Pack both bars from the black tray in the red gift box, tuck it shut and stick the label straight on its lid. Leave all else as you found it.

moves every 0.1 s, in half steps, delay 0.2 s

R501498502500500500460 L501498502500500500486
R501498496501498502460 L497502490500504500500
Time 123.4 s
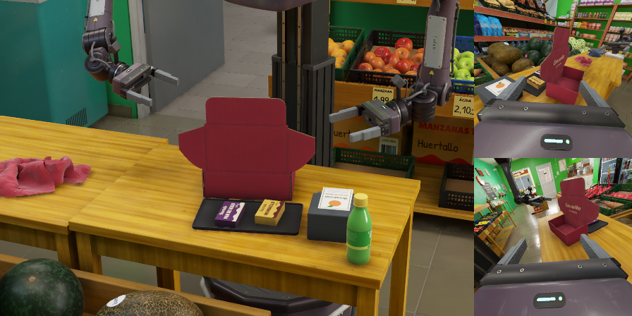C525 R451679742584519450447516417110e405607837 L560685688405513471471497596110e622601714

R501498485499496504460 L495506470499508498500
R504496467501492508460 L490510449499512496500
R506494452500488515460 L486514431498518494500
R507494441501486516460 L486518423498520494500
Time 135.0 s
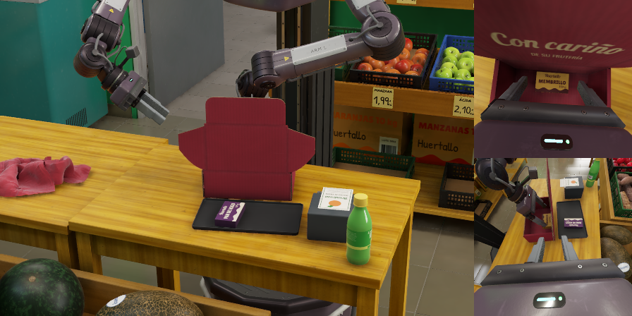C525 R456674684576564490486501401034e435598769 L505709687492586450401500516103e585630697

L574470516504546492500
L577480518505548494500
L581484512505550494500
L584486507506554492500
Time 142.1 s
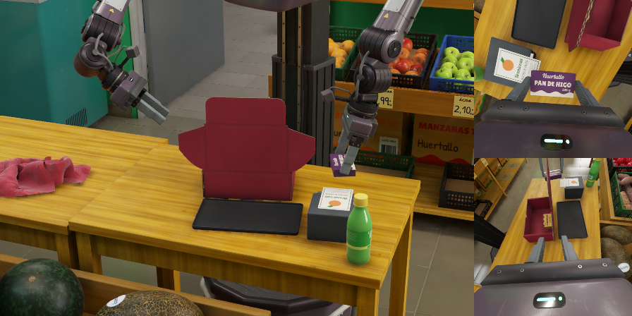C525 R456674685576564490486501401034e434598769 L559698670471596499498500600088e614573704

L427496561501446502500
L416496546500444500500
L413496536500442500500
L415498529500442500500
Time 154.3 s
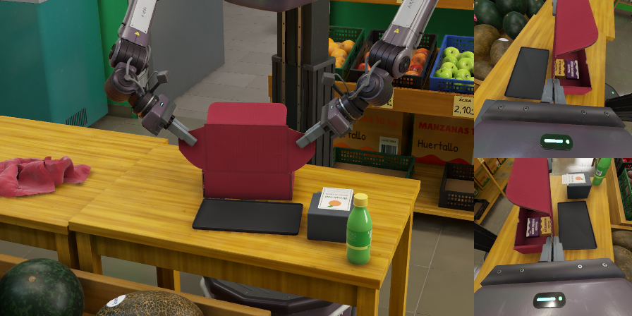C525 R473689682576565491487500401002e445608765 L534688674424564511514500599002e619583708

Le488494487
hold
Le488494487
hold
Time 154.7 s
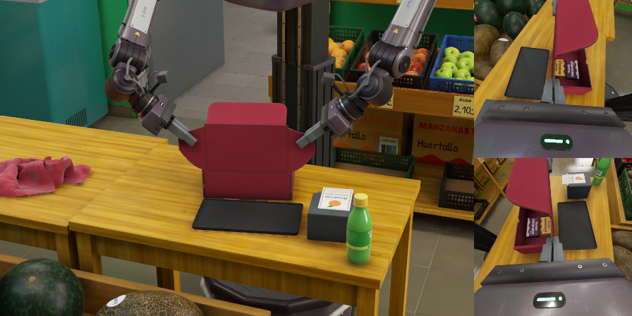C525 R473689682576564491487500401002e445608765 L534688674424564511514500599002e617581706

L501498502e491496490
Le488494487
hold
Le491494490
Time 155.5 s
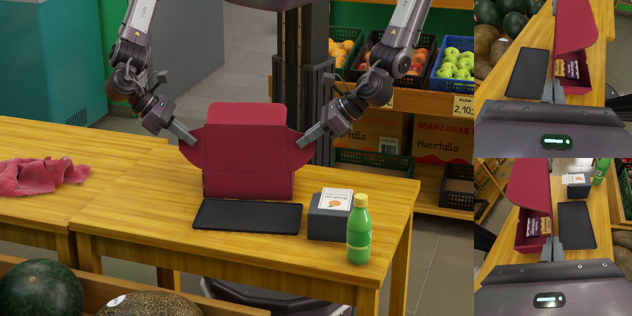C525 R473689682576564491487500401002e445608765 L534688674424564511514500599002e612576701

Le483496485
Le483494486
Le481492485
Le478492484
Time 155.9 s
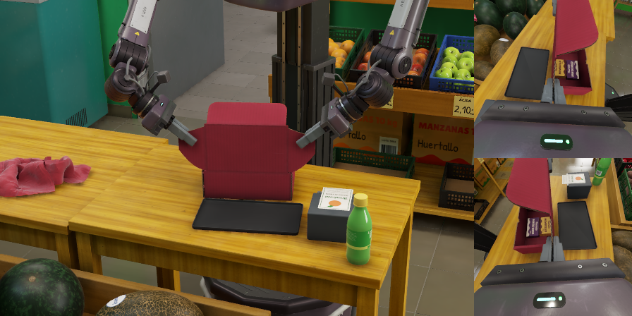C525 R473689682576564491487500401002e445608765 L534688674424564511514500599002e609574698

Le476492483
Le473494481
Le471494480
Le466492479
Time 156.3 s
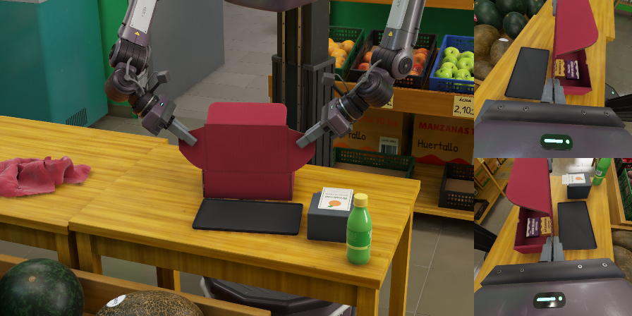C525 R473689682576564491487500401002e445608765 L534688674424564511514499599002e603572695

Le464492480
Le459496477
Le457498478
R501500508500510500500 L499498504499492498500e470496486
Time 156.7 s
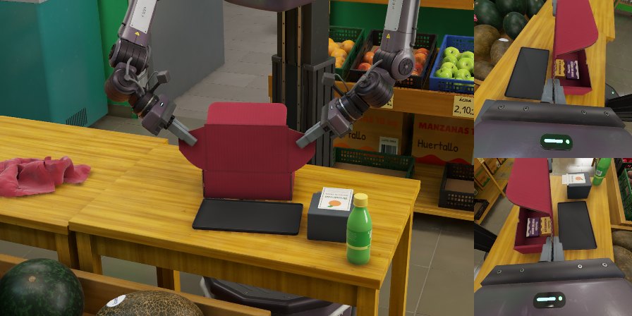C525 R473689682576564491487500401002e445608765 L534688674424564511514499599002e596570690

R501500510500524500500 L500498506499478498500e495500497
R502500514500536500500 L499498509499466498500
R505500515500542500500 L499498511499458498500
R506500513500546500500 L499498511500454500500
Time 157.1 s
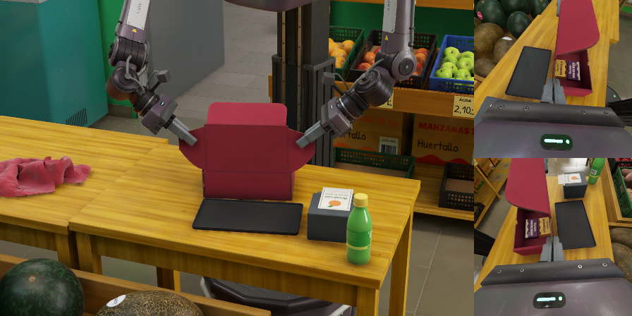C525 R473689682575564484479500402002e438605768 L534688675423564505506500600002e590569688

R506500513500548500500 L497498511502452499500
R508500512502548499500 L495498512502452499500
R508500512502548499500 L495500512500454500500e521520506
R508500512500548500500 L495498510500454500500
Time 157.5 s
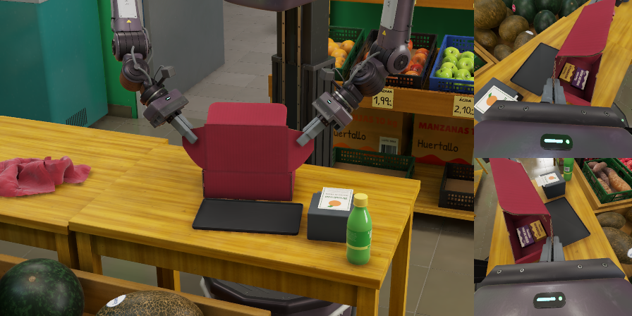C525 R474689684565565460447500415002e422603780 L534688676426564479472500596002e595569690

R509500510500546500500 L493498511500454500500
R509498508500546500500 L493498511500454500500
R511498507500546500500 L493498511500454500500
R511500507497546499500 L493500511500454500500
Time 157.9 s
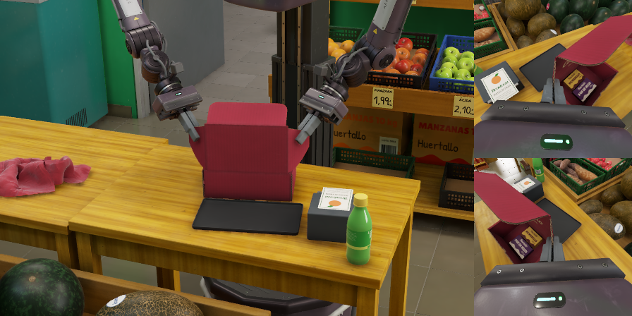C525 R475689686546565439420500439002e416607790 L533688678439564454440500580002e601576692

R511500507497546499500 L490498509498456501500
R511500507496542499500 L492498509496458501500
R510500505496536499500 L494498508497464503500
R506500506494530500500 L494500508495470504500
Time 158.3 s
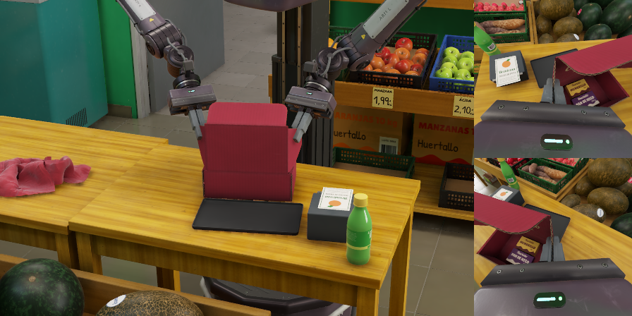C525 R477689687521564426404500472002e417613793 L531688680459564435415501553002e614595702

R504502507494526500500 L492500509493474504500e494618594
R504502507494522500500 L493500511493478504500e482602588
R504502507491520499500 L495500512492480502500e474584576
R504502507489518499500 L495502512490482503500e471570574
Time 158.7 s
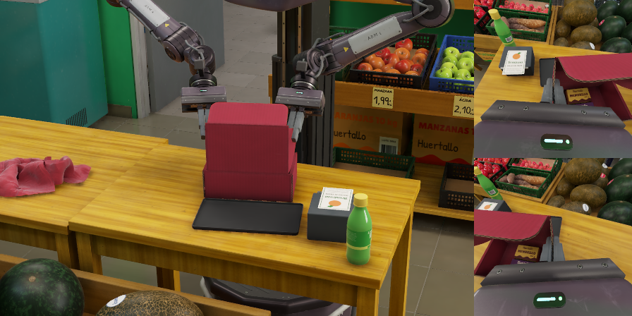C525 R479689688502561421400499496002e420619792 L530689681476561425405501531002e618624724

R505502509489518499500 L497502511489484504500e470558577
R506504511484516501500 L498504513485486505500e470548577
R507508515477514501500 L499506515479486507500e468540577
R505512517473510502500e535502464 L502508518473490507500e470530570
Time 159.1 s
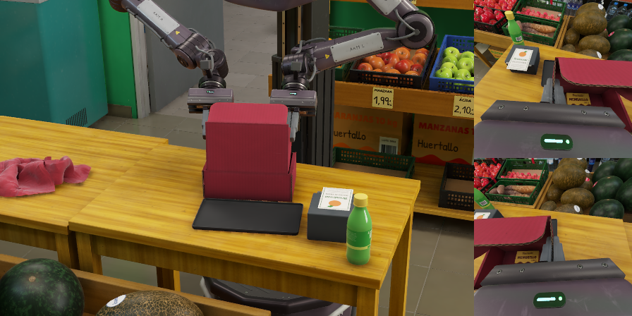C525 R480689690491555417401500511002e423622790 L529689683486555418401500517002e611640741

R504514520470506503500e544518467 L503512522468494506500e476520562
R503518522466502505500e554540479 L503514522464498505500e473516561
R503520522462500506500e561566502 L503516522462500506500e468514565
R503522522459500504500e567588525 L502518520460500506500e456518566
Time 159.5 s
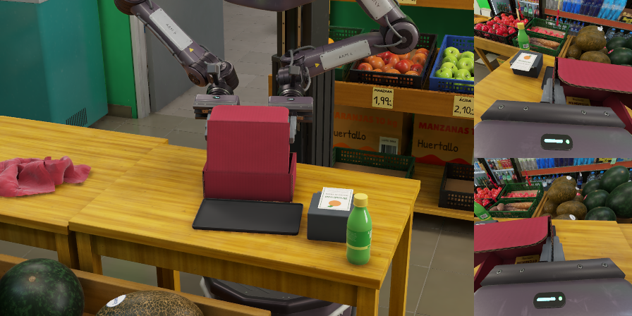C525 R481691693483537409402502519002e431623782 L529692686491536407400498509002e605647757

R501524523458502505500e575598543 L502520520458498507500e443522564
R502524520460502506500e580592552 L502520518460498506500e435524554
R502522518464502505500e583576551 L503516516466500505500e432522543
R500516515476500503500e566548536 L502510512478500503500e450514526
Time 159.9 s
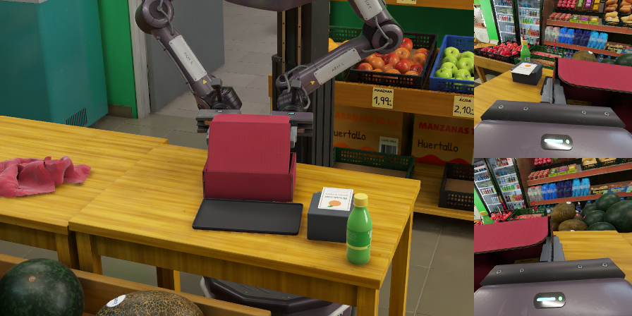C525 R482696697482507402402504518002e445640786 L530696691490506401401497510002e596651771

Re533522519 L500504506
R499502504498502501500
L501498502501500502500
hold
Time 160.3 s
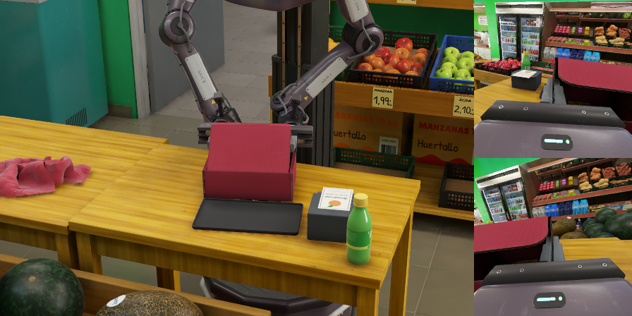C525 R482699699482489402402504517002e457650793 L530699693490488401401497511002e586654777

R499500504498500501540
R499500504498500501540
R501500504498500501540
R501502504498500501540
R501500502498500501540
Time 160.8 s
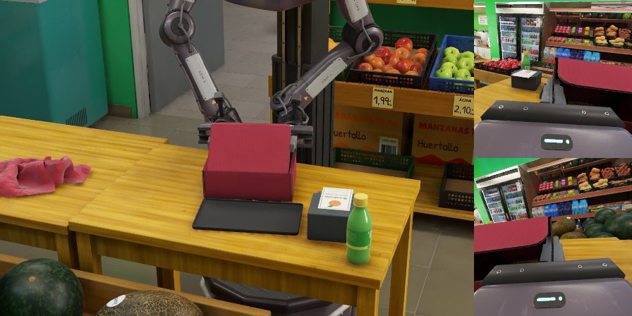C525 R482699699482488402402504518002e458650793 L530699693490488401401496511002e586654777

R501498502500500500540
R501498502500500500540
hold
hold
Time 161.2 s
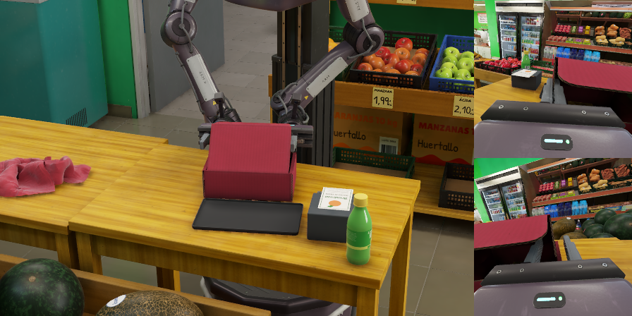C525 R482699700482488402402504518042e458651793 L530699693490489401401496511002e586654777

hold
hold
hold
hold
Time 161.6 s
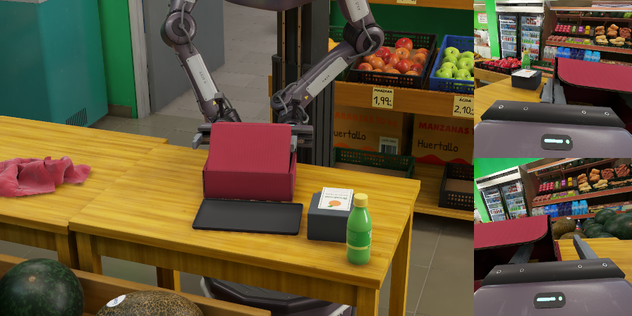C525 R482699699482488402402504518081e458651793 L530699693490489401401496511002e586654777

Re496504508
hold
R499498504
R499498504e499504511
R505502515503494503500e481502519
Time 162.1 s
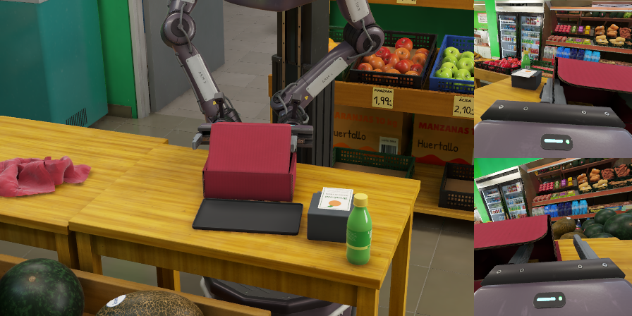C525 R482699700482488402402504518081e458651794 L530699693490489401401496511002e586654777

R512506536508484506500e453496523
R516506556511474509500e423484529
R519506572515464514500e405472537
R519500565517460515500e398456537
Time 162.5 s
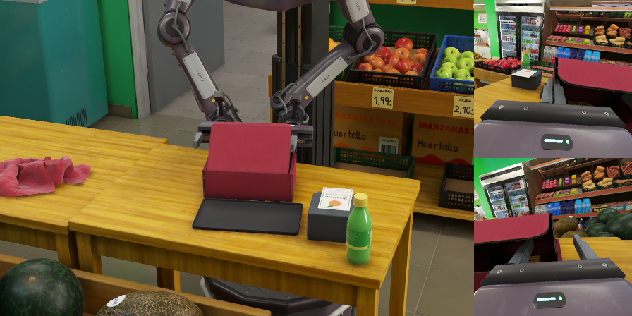C525 R483700703488491401401501512081e453651798 L530699693490489401401496511002e586654777

R513488546519458515500e400442530
R509478529520456517500e401426525
R507472521522454516500e404414528
R507466515523450518500e414408527
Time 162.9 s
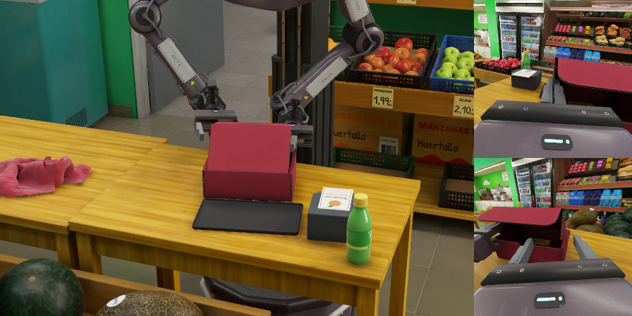C525 R487700716516504401402491483081e432642805 L530699693490489401401496511002e586654777

R507460508523450518500e429406522
R508450493523450518500e447408511
R511440475523450518500e463410489
R514442464525450519500e481410454
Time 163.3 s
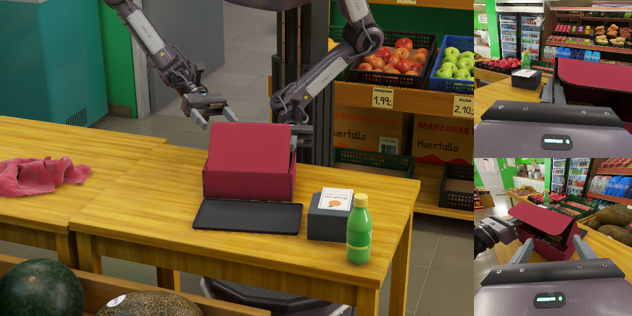C525 R488693719548524415416484448081e413623811 L530699693490489401401496511002e586654777

R514450458525450519500e500408422
R515468455525450519500
R517488455523452520500
R519504460521456519500
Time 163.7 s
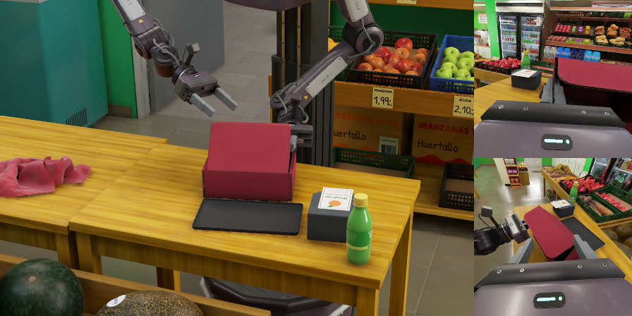C525 R490682714568542440439486422081e409604802 L530699693490489401401496511002e586654777

R516514470519460515500
R509528482514470512500
R505542494509480508500
R501548504505490503500
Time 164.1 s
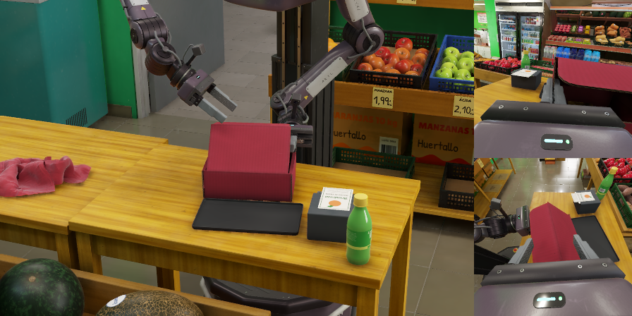C525 R494681703577561479476496403081e420594781 L530699693490489401401496511002e586653777

R499544504
R499530504
R501512502499500503500
hold
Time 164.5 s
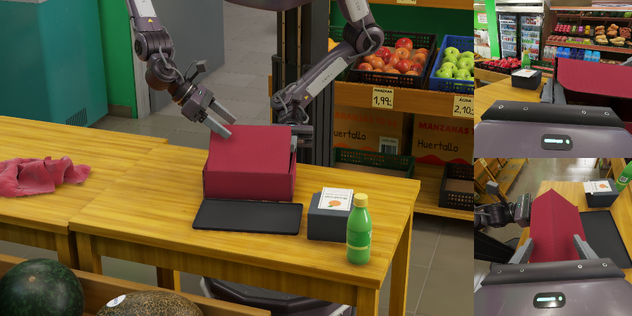C525 R495691702576564489485501401081e428599774 L530699693490489401401496511002e586653777

hold
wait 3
R499498504
hold
hold
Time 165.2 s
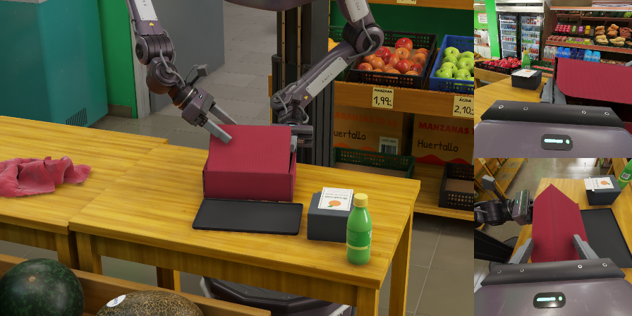C525 R495692702576565489486500401081e429599774 L530699693490489401401496511002e586654777

L501498502498500501512
hold
hold
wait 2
L499498503
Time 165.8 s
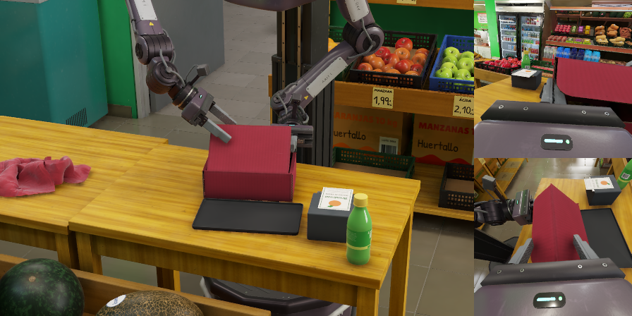C525 R495692703576565489485500401081e428599774 L530699693490489401401496511002e586654777

hold
L502500512
L503502530e491492530
L506504551e484484555
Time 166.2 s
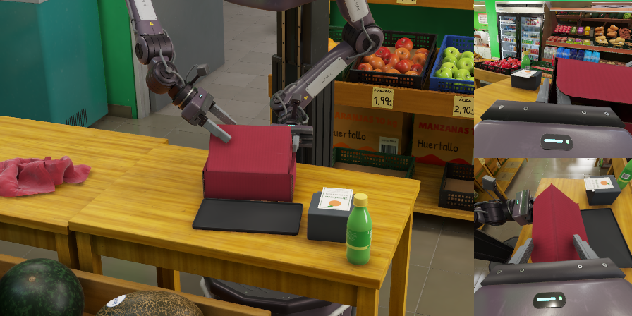C525 R495692703576565489485500401081e428599774 L530699693490488401401496511014e586654777

L507506567e479478565
L518506564e483474560
L534504548e497474543
R502502499 L541502531
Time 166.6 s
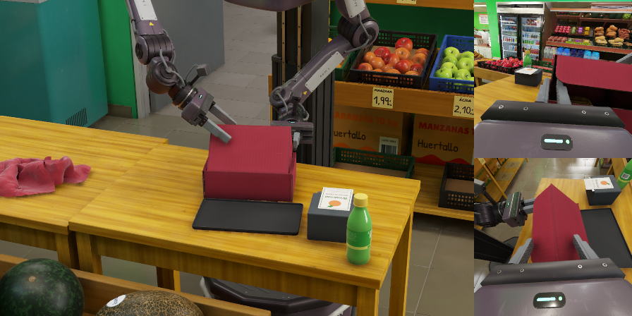C525 R495692703576565489485500401081e428599774 L531700701490488401401496511014e583650787

R500508494 L539502517
R499508492 L527502506
R501506496
L503498501
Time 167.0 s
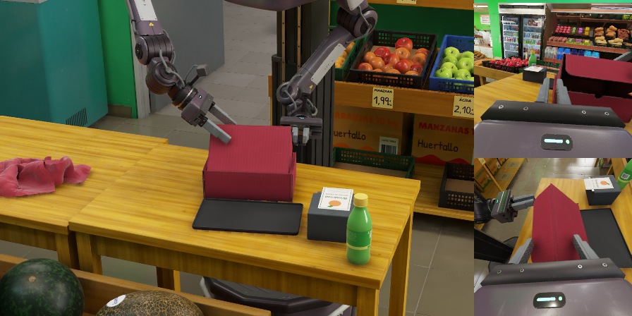C525 R495692702576564489486500401081e429600773 L538701710490488401401496511014e584645794

R501500502500500500497 L501498502
R501500502500500500509
hold
hold
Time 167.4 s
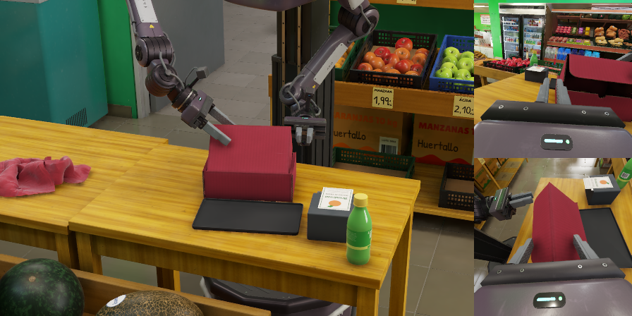C525 R494693701576564489486500401081e430600773 L540701710490488401401496511014e585645794

hold
L500500500
hold
L501500502
hold
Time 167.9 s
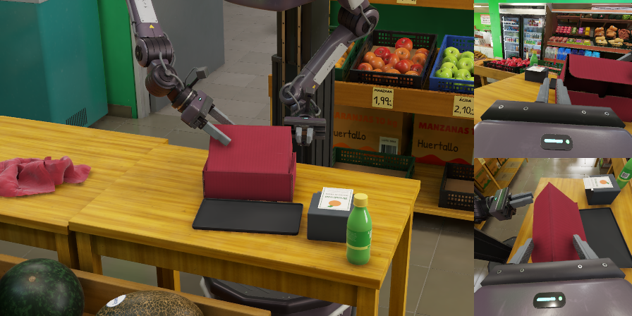C525 R494694701576564489486500401080e430600773 L540701710490488401401496511014e585645794

hold
R501500504500500500490
R501500504500500500490
R501500502500500500490
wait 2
R501500504500500500490
R501500504500500500490
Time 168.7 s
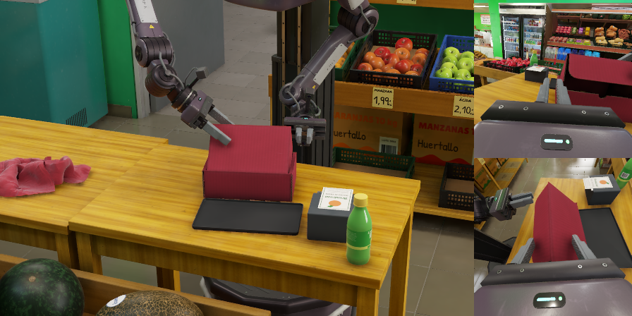C525 R494693701576564489486500401071e430601773 L540702710490488401401496511014e585645794

R501500504500500500490
hold
R501500502500500500490
R501500502501500502490
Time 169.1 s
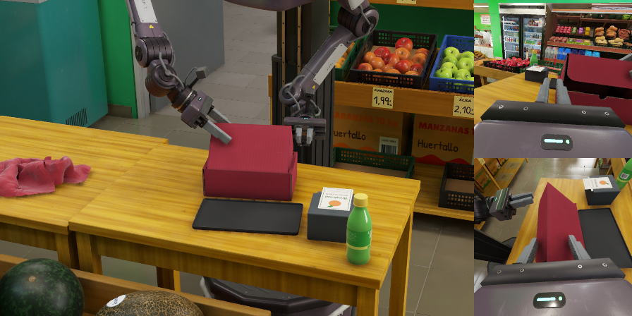C525 R494693701576564489485500401062e429601773 L540702710490488401401496511014e585645794

R501500504501500502490
R501500504502500499490
R501502504502500499500
hold
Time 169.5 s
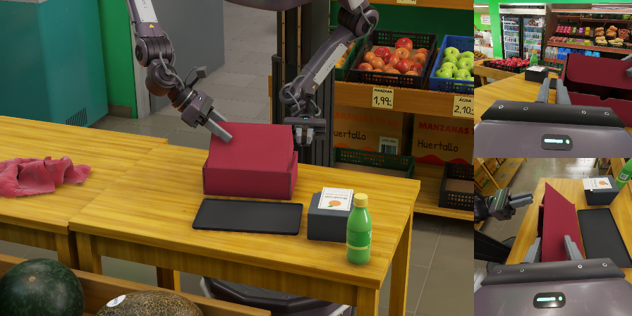C525 R494693701576564488485499401045e429600773 L540702710490488401401496511014e585645794

hold
hold
R501498502500500500503
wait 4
R502508506501506502497
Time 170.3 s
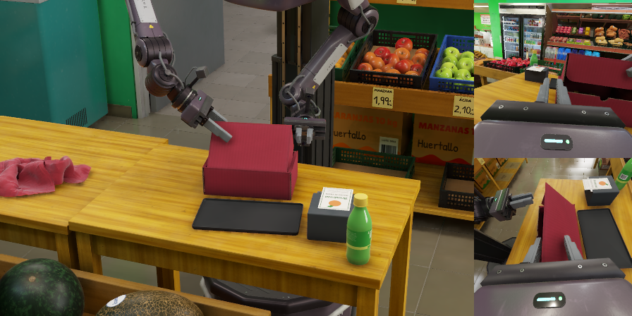C525 R494693701576564488485499401048e429600773 L540702710490488401401496511014e585645794

R504516513499512503500
R506526519490510503508
R504530520480504504500
R504530518477500505510
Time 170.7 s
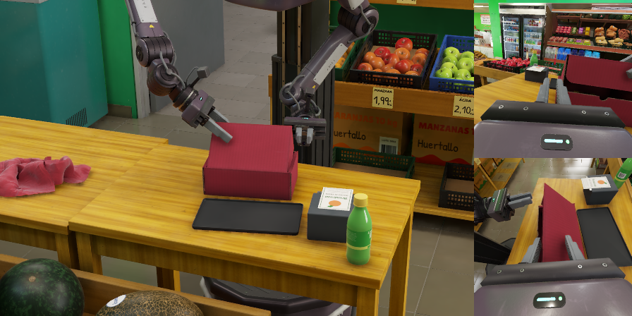C525 R495694702575564485481498402049e428601775 L540702710490488401401496511014e585645794

R502526514479500507500
R501516508
R501506502498500501492
hold
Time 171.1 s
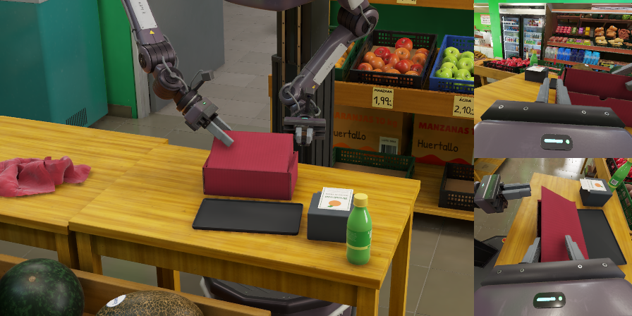C525 R496700705573563472480481404055e424604779 L540702710490488401401496511014e585645794

hold
R501498502500500500500
R502500506
hold
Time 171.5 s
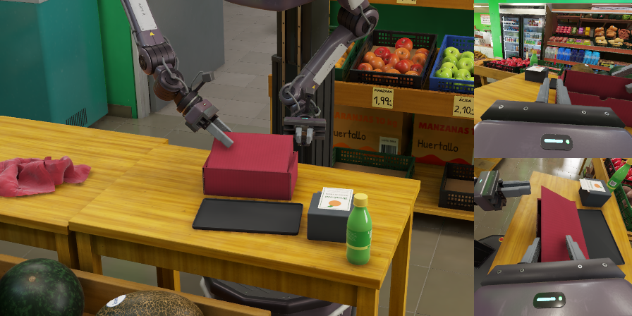C525 R496700705573562471480479404049e424604779 L540702710490488401401496511014e585645794

hold
hold
R502504506
R502506506503500501500
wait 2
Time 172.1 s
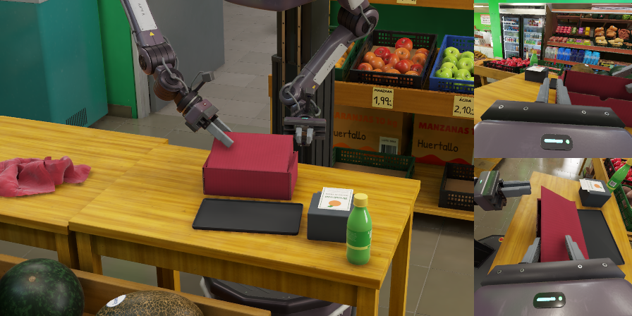C525 R496700705573562471480479404048e424604779 L540702710490488401401496511014e585645794

R501498502500500500500
hold
hold
hold
R501500502500500500519 L509496495506498511540
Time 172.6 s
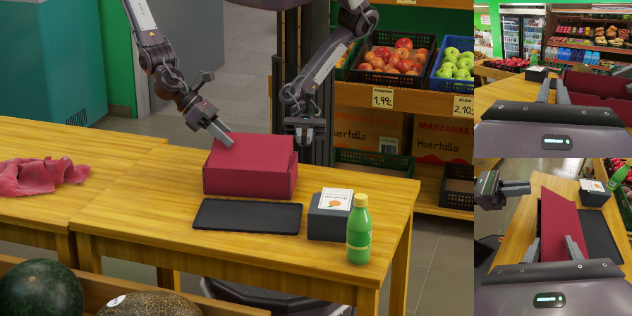C525 R496700705573562471480479404048e424604780 L540702710490488401401496511014e585645794

R501500502502500499500 L519494486513494521540
R502502508515500500500e505506496 L524494478520492529540
R504504513525500498500e508510493 L529494472524492536540
R504506518528500495500 L532492469525490538536
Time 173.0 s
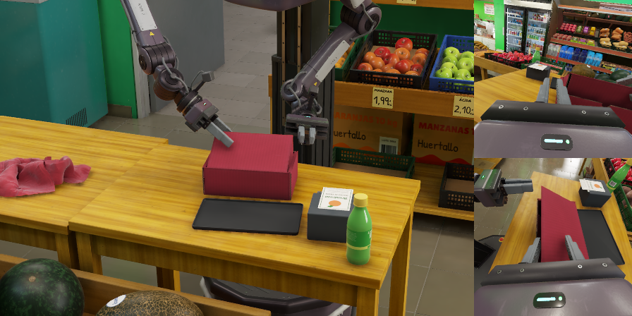C525 R496700705573563472480480404049e424604779 L543701708494494400401485507016e587644795

R504504513523500495500 L531490467525490538500
R504516513516500497500 L532488461525490538500
R504530513510500499500 L530488455525490538500
R502532512 L531486444525490538500
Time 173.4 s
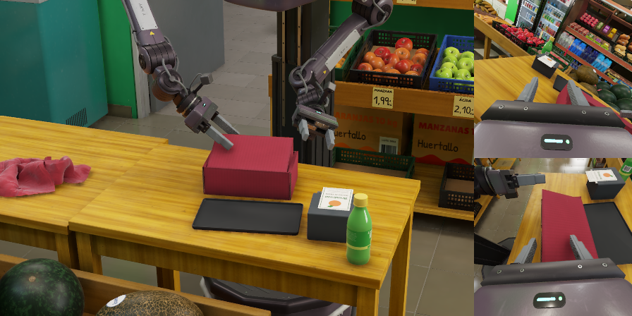C525 R496701707575564483480497402068e425606778 L549699700500512401410456494059e595638796

R502526506 L527484435525490538500
R501516502 L522486430525490538500
R501504502 L516492430525490538500
R499490504 L510496432525490538500
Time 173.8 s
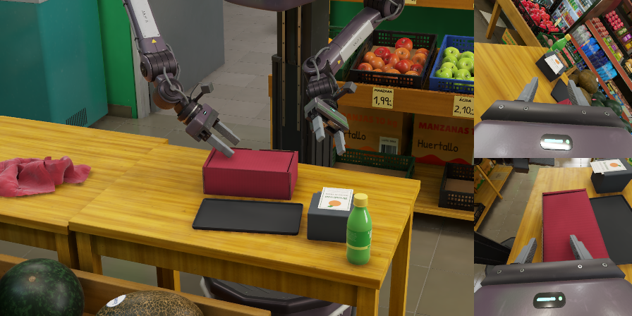C525 R497706709575564485480500402067e428609777 L556696687501531405428434477059e602634793

R498472501 L505500436525490540500
R493456490 L502502439525490540500
R485454480 L501504443525490538500
R474464464 L498508453525490538500
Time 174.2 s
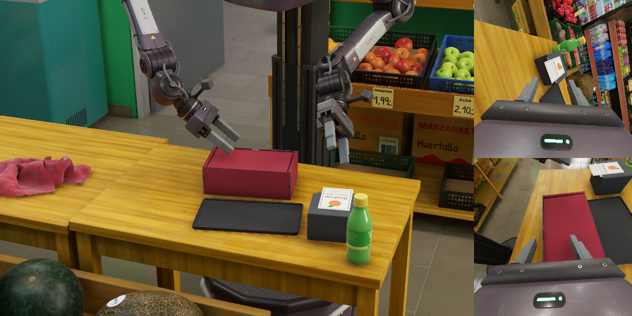C525 R496702708575565485480501402067e427607778 L557696671496549413453422459059e607635786

R464476453 L494514462525492538500
R468484458 L494516475520492531500
R478488469 L496512487515494522500
R489492487 L497506497508498512500
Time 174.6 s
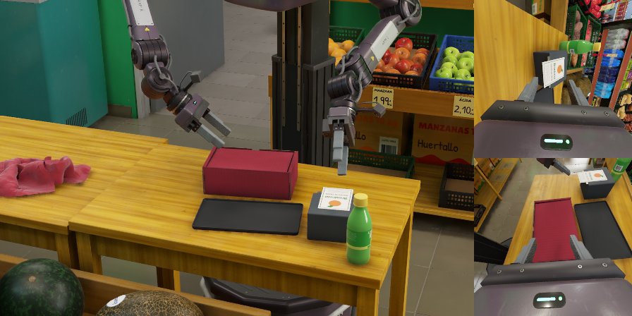C525 R490696699575565485480501402067e428603775 L557699660486562422479422442059e611637777

R496496499
hold
hold
hold
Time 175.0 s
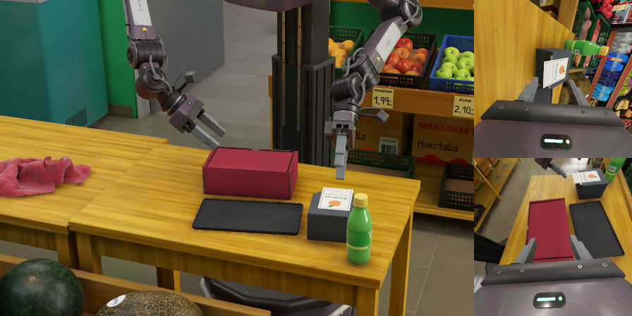C525 R488695696575565485480501402067e430603774 L556700659483564426486424437059e610638774

hold
L496510487
L493524473
L492530469
L493526471
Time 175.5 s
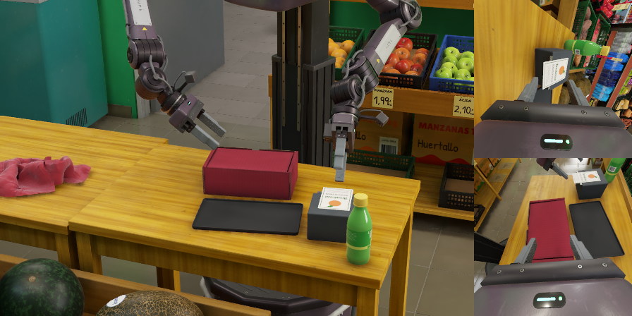C525 R488695696575565485480501402067e430603774 L556702657482564425486423437059e610639773

L497512484
L499502498
hold
hold
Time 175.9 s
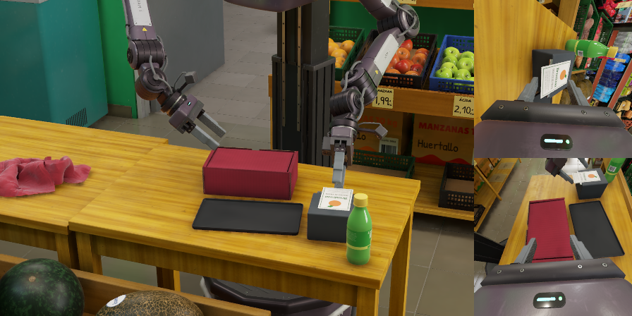C525 R488695696575565485480501402067e430603774 L554707651482564426486424437059e608643767

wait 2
L501498502500500500460
L501498502500500500460
L501498504500500500460
hold
